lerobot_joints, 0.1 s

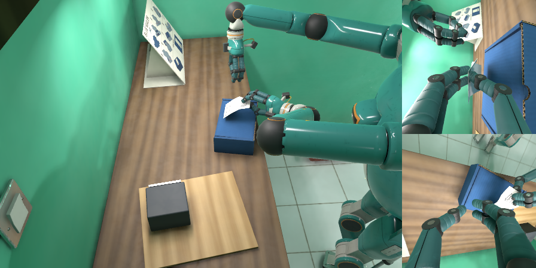R joints 94 40 -46 52 86 -103 -96, 616 -159 168, -8 24 -97, -60 76 24, 10, tips 0 -14 145, 12 14 147, -12 13 147. L joints 100 32 -102 116 -8 -87 122, 539 -59 147, 94 -31 -15, -17 -7 -98, 0, tips 0 6 144, 12 -5 145, -12 -5 146. Torso joints 452. Base. Camera 284 903 907, 31 -67 -68, -93 -37 -6
{"right_j1.pos": 93.9, "right_j2.pos": 39.8, "right_j3.pos": -45.8, "right_j4.pos": 51.8, "right_j5.pos": 85.7, "right_j6.pos": -102.8, "right_j7.pos": -96.3, "right_grip.pos": 8, "right_thumb_x.pos": 0.0, "right_thumb_y.pos": -13.6, "right_thumb_z.pos": 145.4, "right_index_x.pos": 11.5, "right_index_y.pos": 13.6, "right_index_z.pos": 147.1, "right_middle_x.pos": -11.5, "right_middle_y.pos": 13.0, "right_middle_z.pos": 147.1, "left_j1.pos": 100.0, "left_j2.pos": 31.9, "left_j3.pos": -102.1, "left_j4.pos": 115.6, "left_j5.pos": -7.9, "left_j6.pos": -86.9, "left_j7.pos": 122.3, "left_grip.pos": 0, "left_thumb_x.pos": 0.0, "left_thumb_y.pos": 6.4, "left_thumb_z.pos": 144.2, "left_index_x.pos": 11.5, "left_index_y.pos": -5.3, "left_index_z.pos": 145.3, "left_middle_x.pos": -11.5, "left_middle_y.pos": -4.6, "left_middle_z.pos": 146.3, "t1.pos": 451.6, "forward.pos": 0.0, "left.pos": 0.0, "turn_left.pos": 0.0}

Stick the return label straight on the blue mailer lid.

{"right_j1.pos": 93.9, "right_j2.pos": 39.8, "right_j3.pos": -45.9, "right_j4.pos": 51.7, "right_j5.pos": 85.7, "right_j6.pos": -102.8, "right_j7.pos": -96.4, "right_grip.pos": 8, "right_thumb_x.pos": 0.0, "right_thumb_y.pos": -13.9, "right_thumb_z.pos": 145.5, "right_index_x.pos": 11.5, "right_index_y.pos": 13.5, "right_index_z.pos": 147.1, "right_middle_x.pos": -11.5, "right_middle_y.pos": 12.9, "right_middle_z.pos": 147.2, "left_j1.pos": 100.1, "left_j2.pos": 32.0, "left_j3.pos": -102.0, "left_j4.pos": 115.6, "left_j5.pos": -7.8, "left_j6.pos": -86.7, "left_j7.pos": 122.3, "left_grip.pos": 0, "left_thumb_x.pos": 0.0, "left_thumb_y.pos": -9.0, "left_thumb_z.pos": 136.8, "left_index_x.pos": 11.5, "left_index_y.pos": 8.7, "left_index_z.pos": 138.3, "left_middle_x.pos": -11.5, "left_middle_y.pos": 9.5, "left_middle_z.pos": 139.9, "t1.pos": 451.6, "forward.pos": 0.1, "left.pos": -0.1, "turn_left.pos": 0.0}
